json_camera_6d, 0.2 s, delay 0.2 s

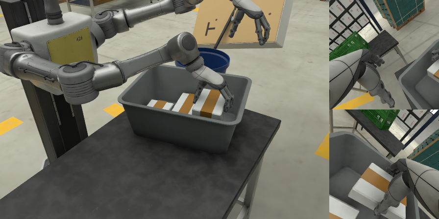R 169 -25 1008, 3 82 57, 93 19 -32, 96, tips 9 -8 133, 25 104 136, 7 104 136, -11 104 132. L 301 -265 1048, 2 83 56, -82 -30 48, 104, tips 9 10 133, 25 -112 135, 6 -113 135, -11 -113 131. Camera 1474, -3 -83 -56
{"right": {"position": [0.169, -0.025, 1.008], "rotation": [0.367, -0.535, 0.761, 0.930, 0.188, -0.317], "gripper": 0.096, "thumb": [0.009, -0.008, 0.133], "index": [0.025, 0.104, 0.136], "middle": [0.007, 0.104, 0.136], "ring": [-0.011, 0.104, 0.132]}, "left": {"position": [0.301, -0.265, 1.048], "rotation": [-0.566, 0.472, -0.676, -0.824, -0.302, 0.479], "gripper": 0.104, "thumb": [0.009, 0.010, 0.133], "index": [0.025, -0.112, 0.135], "middle": [0.006, -0.113, 0.135], "ring": [-0.011, -0.113, 0.131]}}

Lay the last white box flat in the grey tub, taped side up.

{"right": {"position": [0.169, 0.024, 1.041], "rotation": [0.368, -0.535, 0.760, 0.930, 0.189, -0.317], "gripper": 0.082, "thumb": [0.004, 0.005, 0.135], "index": [0.024, 0.096, 0.137], "middle": [0.007, 0.101, 0.136], "ring": [-0.011, 0.100, 0.132]}, "left": {"position": [0.301, -0.266, 1.048], "rotation": [-0.566, 0.473, -0.675, -0.824, -0.302, 0.479], "gripper": 0.104, "thumb": [0.009, 0.010, 0.133], "index": [0.025, -0.112, 0.135], "middle": [0.007, -0.113, 0.135], "ring": [-0.011, -0.113, 0.131]}}
